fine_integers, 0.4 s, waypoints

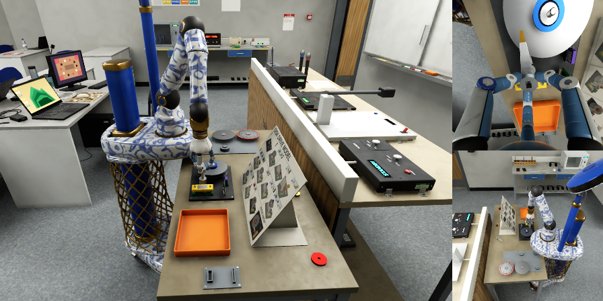R 263 -222 909, 0 -1 -100, 90 -44 0, 26, tips 0 -19 146, 19 11 146, -19 11 146. Base. Camera 507 -1165 1512, -13 87 -47, 99 15 0
26282,-22204,90854,26592,16608,-19,2629,0,-1915,14598,1916,1144,14566,-1890,1120,14579,0,0,0

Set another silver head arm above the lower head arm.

26290,-22210,89804,26662,16494,-14,1174,0,-918,14148,646,380,13951,-679,417,14050,5,14,1
